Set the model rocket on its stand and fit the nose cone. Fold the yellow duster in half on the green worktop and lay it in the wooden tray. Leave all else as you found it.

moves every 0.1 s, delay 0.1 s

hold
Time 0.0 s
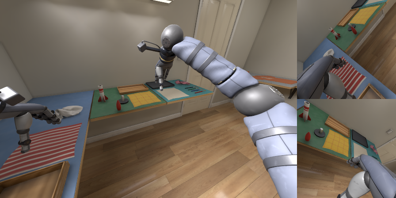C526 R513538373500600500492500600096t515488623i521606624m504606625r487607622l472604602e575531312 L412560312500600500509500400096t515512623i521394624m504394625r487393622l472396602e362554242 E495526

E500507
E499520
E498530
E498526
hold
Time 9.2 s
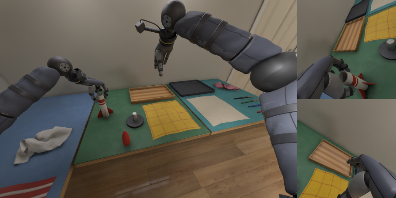C533 R512536374500600500491500600096t515488623i521606624m504606625r487607622l472604602e577518308 L432573367500600500444500417032t515477624i524430625m506429625r490460566l478461560e383557284 E495533

Lt501497499i500501499m500501499
Lt501488496i499504498m500504498r500500497l501500497
Lt502479493i498508497m500507496
Lt502481494m500508497r500500497
L501497500t502481494i499512497m500511496r500500497l501499498
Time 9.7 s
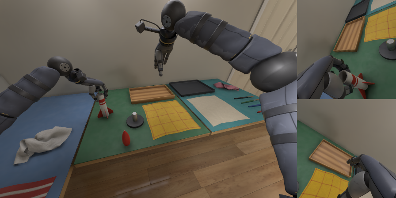C533 R512536374500600500491500600096t515488623i521606624m504606625r487607622l472604602e577518308 L432573367500600500444500417026t515473623i523431625m506431625r490460563l479461557e383557284 E495533

L501493500m500511497l501499498
L501485499t501481495r500500497l500500498
L502475499r500499497l500500498
L507467497
L515462495500498500500t501480494i498510498r500499497l500499498
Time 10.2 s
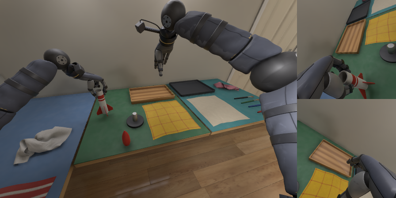C533 R512536374500600500491500600096t515488623i521606624m504606625r487607622l472604602e577518308 L433565367500600500445500417026t515474624i524433625m506432625r490460559l479460554e385554286 E495533

L525464492500497500500
L534469489500497500500
L540475486500497501500r500499499l500499498e515481509
L544481485500497500500e516481509
L547489485500497500500
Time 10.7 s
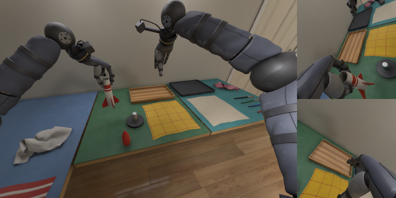C533 R512536374500600500491500600096t515488623i521606624m504606625r487607622l472604602e577518308 L450548361500600500449500414026t515474624i524433625m506432625r490459557l478459551e392544291 E495533

L548496486500497500500r499498499
L546503487500497500500
L543509488500497499500
L535511490500497499500
L524510493500498500500
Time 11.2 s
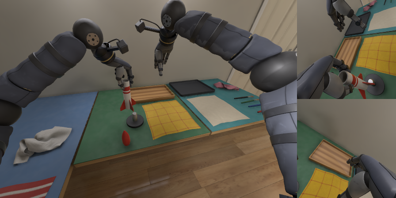C533 R512535374500600500491500600096t515488623i521606624m504606625r487607622l472604602e576518308 L475549354500600500454500411026t515474624i524433625m506432625r489457556l478458550e402539297 E495533

L514507496
hold
hold
hold
L500500500
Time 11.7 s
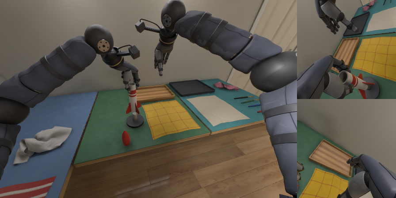C533 R512535374500600500491500600096t515488623i521606624m504606625r487607622l472604602e577518308 L480551353500600500455500410026t515474624i524433625m506432625r489457556l478458550e405540299 E495533

hold
L500501500
hold
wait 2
L500502501
L500504501
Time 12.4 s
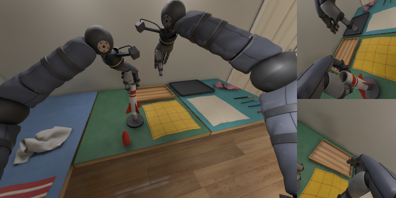C533 R512536374500600500491500600096t515488623i521606624m504606625r487607622l472604602e577518308 L480551353500600500455500411026t515474624i524433625m506432625r489457556l478458550e405540299 E495533

L500508501
L500511501
L500512500
L500512500
L500513500
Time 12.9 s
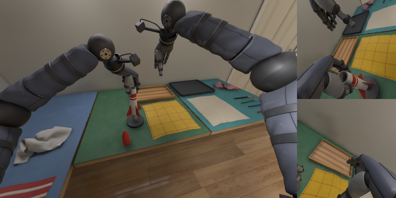C533 R512536374500600500491500600096t515488623i521606624m504606625r487607622l472604602e577518308 L480557353500600500455500411026t515474624i524433625m506432625r489457556l478458550e404543299 E495533

L500515500e495504498
L500518500e495505498
L500519499e496509499
L500518500
L499514500
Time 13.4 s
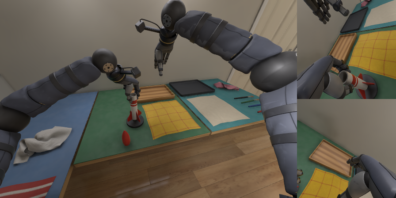C533 R512535374500600500491500600096t515488623i521606624m504606625r487607622l472604602e577518308 L480566353500600500455500411026t515474624i524433625m506432625r489457556l478458550e402547299 E495533

L500510499
L500505500
L500502500
hold
hold
Lt501484496i499507498m500507498
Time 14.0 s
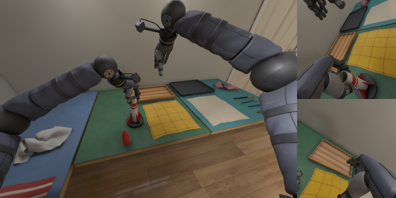C533 R512535374500600500491500600096t515488623i521606624m504606625r487607622l472604602e577518308 L480570353500600500455500410028t515475624i524432625m506431625r489457556l478458550e401549298 E495533

Lt500495499i500502499m500503499
Lt500501500i500499500m500499500
Lt500502500i500498500m500498500
Lt500503500i500497500m500497500
Lt500503500i500496500m500496500
Lt500510500i500489500m500490500r500502504l501502504
Lr500501503l500501503
Li499494500r500502506l501502505
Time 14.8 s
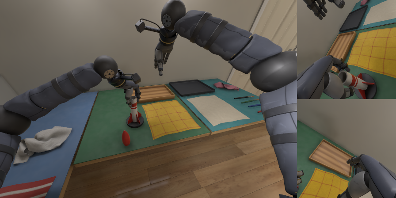C533 R512535374500600500491500600096t515488623i521606624m504606625r487607622l472604602e577518308 L480570353500600500455500411044t515483624i524423625m506423625r490458558l478460553e401550298 E495533

Lr500501504
Lr500500504l500500502
Lr500500502l500500502
L500499500r500500502
L500494500r500500502l501500502
L500486500r500500502l501500502
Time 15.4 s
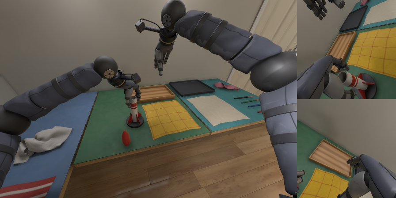C533 R512535374500600500491500600096t515488623i521606624m504606625r487607622l472604602e577518308 L480570353500600500455500411051t515487624i523420625m506420625r490459564l478461557e401549298 E495533

L500474499500499500500
L499464496500497500500r500501501
L495460487500492500500
L491463476500487500500
L488478463500483500500
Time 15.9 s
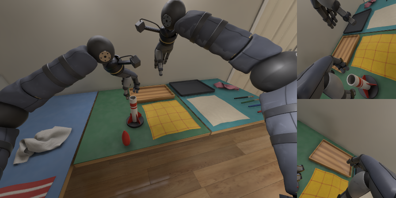C533 R512535374500600500491500600096t515488623i521606624m504606625r487607622l472604602e576518308 L479555351500600500461500408051t515487624i523420625m506420625r490460566l479461559e403541298 E495533

L487496455500482500500e485486487
L489515455500482500500
L493530459499481501500e489495491
L498541465499481501500e495491493
L502545471499482500500e500488496
